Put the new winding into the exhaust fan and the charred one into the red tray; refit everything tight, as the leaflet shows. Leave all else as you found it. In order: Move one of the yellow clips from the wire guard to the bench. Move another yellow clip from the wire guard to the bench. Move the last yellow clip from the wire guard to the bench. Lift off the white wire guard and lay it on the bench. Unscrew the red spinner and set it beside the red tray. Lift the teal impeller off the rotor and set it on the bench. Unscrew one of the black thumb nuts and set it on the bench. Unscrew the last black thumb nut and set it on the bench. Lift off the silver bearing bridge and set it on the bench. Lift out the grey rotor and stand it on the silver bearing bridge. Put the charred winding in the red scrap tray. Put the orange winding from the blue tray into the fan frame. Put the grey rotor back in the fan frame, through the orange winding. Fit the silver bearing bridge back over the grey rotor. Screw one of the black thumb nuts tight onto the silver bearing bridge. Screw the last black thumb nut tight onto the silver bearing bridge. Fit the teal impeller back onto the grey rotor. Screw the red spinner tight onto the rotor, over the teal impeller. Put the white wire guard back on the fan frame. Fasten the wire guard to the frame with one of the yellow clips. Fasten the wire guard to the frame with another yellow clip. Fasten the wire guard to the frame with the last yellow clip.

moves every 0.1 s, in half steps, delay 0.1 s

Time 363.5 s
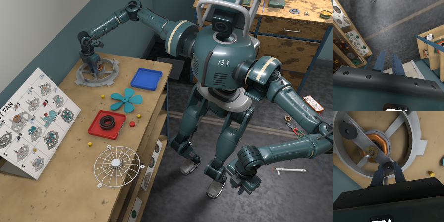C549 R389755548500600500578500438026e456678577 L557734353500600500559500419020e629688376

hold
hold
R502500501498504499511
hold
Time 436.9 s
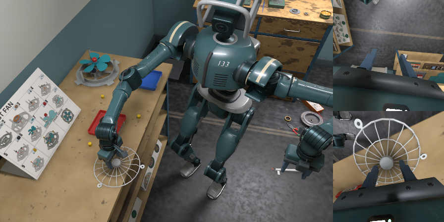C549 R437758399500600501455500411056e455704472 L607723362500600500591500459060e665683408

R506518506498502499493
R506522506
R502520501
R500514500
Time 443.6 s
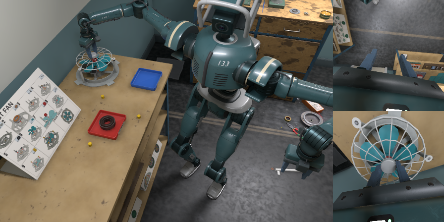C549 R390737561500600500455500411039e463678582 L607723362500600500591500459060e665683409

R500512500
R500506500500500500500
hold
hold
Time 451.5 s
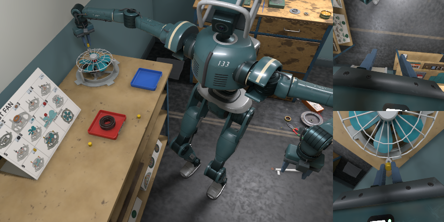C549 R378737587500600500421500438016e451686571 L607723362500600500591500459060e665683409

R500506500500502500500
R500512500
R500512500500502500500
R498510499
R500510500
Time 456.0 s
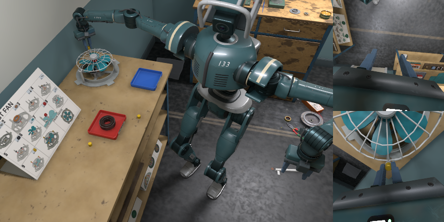C549 R378743587499600500420499440016e451687571 L607723362500600500591500459060e665683409

R501498498
R501494498
hold
hold
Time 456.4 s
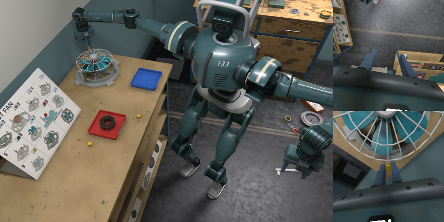C549 R378743587500600500421500439016e451687571 L607723362500600500591500459060e665683408

hold
R501496498
R501498498500500500511
R501500498
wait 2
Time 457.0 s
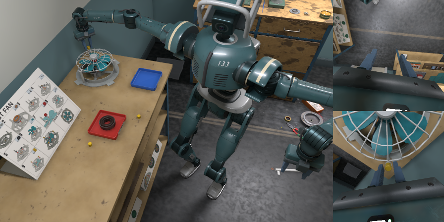C549 R378743587500600500421500439027e451687571 L607723362500600500591500459060e665683408

R499498502
R500484500
R501468494499502502505
R504456472500508500500
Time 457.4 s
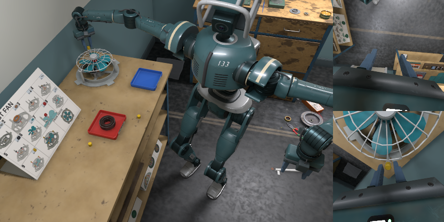C549 R378741587500600500421500439027e451687571 L607723362500600500591500459060e665683408

R507456444500514500500
R511470416500518500500
R518486406500520500500
R519496395498520499500e507498511
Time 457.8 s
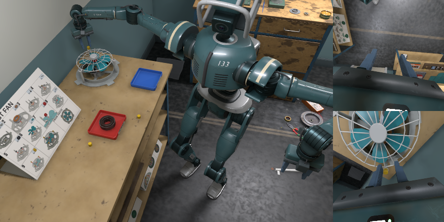C549 R379733574499600500415500448032e454683574 L607723362500600500591500459060e665683408

R519498388498518499500
R516500385498518499500
R518504390500520500500
R517508394500520500500
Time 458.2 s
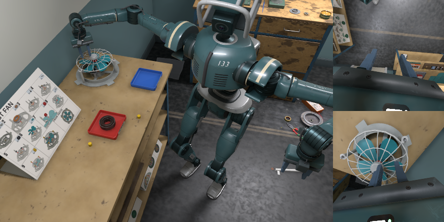C549 R383732551500600500408500460032e455683575 L607723362500600500591500459060e665683409

R517510394498518499500
R516512393498518499500
R516514393498520499500
R517518394500520500500
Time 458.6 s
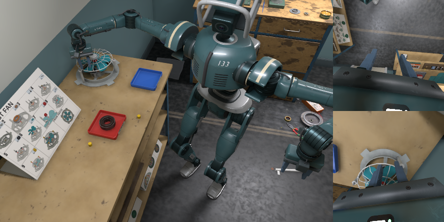C549 R387735529500600500404500473032e451687570 L607723362500600500591500459060e665683408

R516520396500518500500
R516522396500518500500
R516524396500520500500
R516524396499520502500
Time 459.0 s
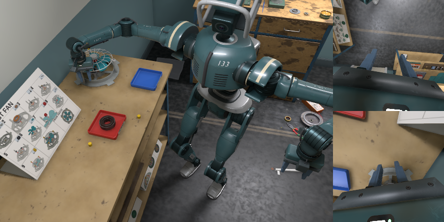C549 R390739508500600501401500487032e444693561 L607723362500600500591500459060e665683408

R516524396497518501500
R516524396498518499500
R516526396500520500500e479522425
R516524396500520500500
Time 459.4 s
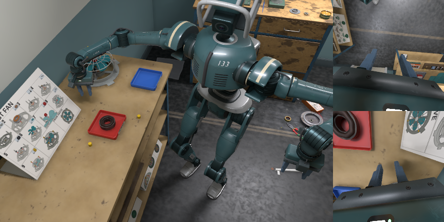C549 R393744486500600500400500500032e439699547 L607723362500600500591500459060e665683408

R516522396500518500500
R516524396500518500500
R516524396499518502500
R516524396499518502500
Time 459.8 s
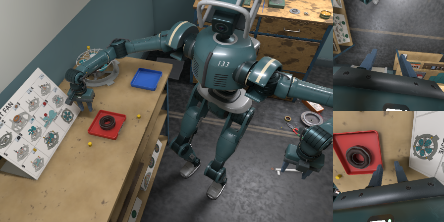C549 R397749464500600500401500514032e436704529 L607723362500600500591500459060e665683408

R516524396500518500500
R517526392500520500500
R518528390499520502500
R516530401499518502500
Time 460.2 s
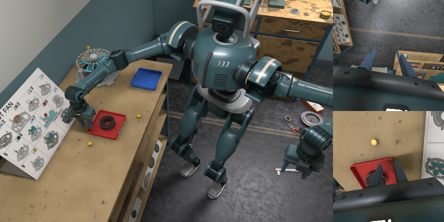C549 R400754442501600500404500528032e437706509 L607723362500600500591500459060e665683408

R513532422499516502500
R507532456500512500500
R502528485
R498518499
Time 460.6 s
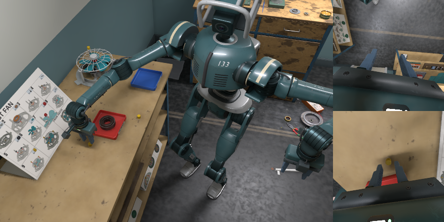C549 R402760428501600501407500538032e443706492 L607723362500600500591500459060e665683408

hold
hold
hold
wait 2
R499500502
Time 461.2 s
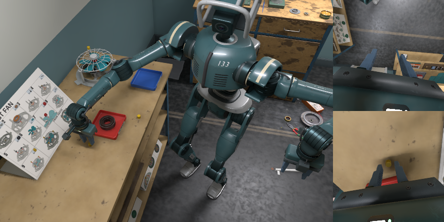C549 R402762428500600500407500538032e443707491 L607723362500600500591500459060e665683408

hold
R499500502
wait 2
R502508501
R502518501497500501494
R502524501
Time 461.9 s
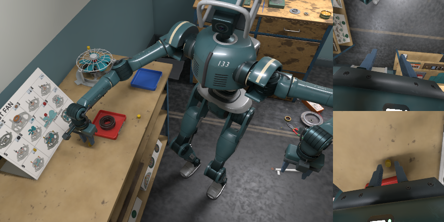C549 R402763429500600500407500538030e443707492 L607723362500600500591500459060e665683408

R500524500
R501516498
R501508498
R500502500
